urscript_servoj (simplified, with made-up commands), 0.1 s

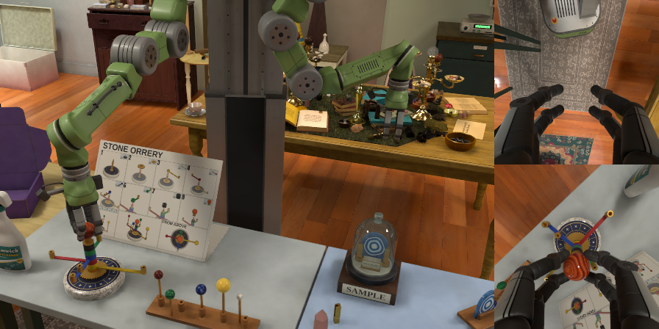R joints 15 18 59 1 28 -93 156, 577 -330 155, 1 0 -100, -80 -60 -1, 19, tips 20 -17 144, 18 18 144, -18 16 144, -18 -16 144. L joints 102 -35 53 92 126 140 14, 21 480 194, 0 0 -100, -98 18 0, 40, tips 18 28 147, 18 -28 147, -18 -28 147, -18 28 146. Torso joints 805. Base. Camera 1533 123 847, -88 -6 -46, -7 100 0
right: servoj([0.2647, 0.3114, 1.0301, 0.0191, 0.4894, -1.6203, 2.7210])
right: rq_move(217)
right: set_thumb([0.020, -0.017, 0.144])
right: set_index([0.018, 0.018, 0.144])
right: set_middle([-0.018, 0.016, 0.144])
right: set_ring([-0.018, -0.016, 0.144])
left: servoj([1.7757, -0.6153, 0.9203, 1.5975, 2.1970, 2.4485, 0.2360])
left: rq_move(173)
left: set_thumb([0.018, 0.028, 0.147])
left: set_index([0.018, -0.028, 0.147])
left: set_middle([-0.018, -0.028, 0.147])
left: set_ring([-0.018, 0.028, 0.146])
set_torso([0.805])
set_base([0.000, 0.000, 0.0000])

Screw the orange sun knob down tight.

right: servoj([0.2623, 0.3195, 1.0012, 0.0227, 0.4768, -1.5968, 2.7419])
right: rq_move(247)
right: set_thumb([0.018, 0.009, 0.130])
right: set_index([0.018, -0.022, 0.120])
right: set_middle([-0.018, -0.023, 0.119])
right: set_ring([-0.018, 0.022, 0.120])
left: servoj([1.7708, -0.6190, 0.9222, 1.6013, 2.1940, 2.4506, 0.2389])
left: rq_move(174)
left: set_index([0.018, -0.028, 0.146])
left: set_middle([-0.018, -0.028, 0.146])
